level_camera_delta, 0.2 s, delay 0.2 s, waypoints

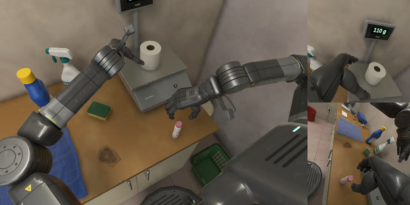R 125 569 329, 1 100 0, -100 1 6, 50, tips 15 15 124, 21 79 125, 4 80 125, -12 80 122, -28 82 109. L -61 489 553, 54 69 48, 65 3 -76, 96, tips 15 16 121, 21 -106 124, 4 -110 123, -13 -111 120, -28 -108 100. Camera 738, 4 83 56, 100 -5 0

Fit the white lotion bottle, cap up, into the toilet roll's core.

R497516497500493500501t499500500i500500500m500500500r500500500l500500500 L471503455500501500500t500501500i501496498m500500501r500500500l500501500
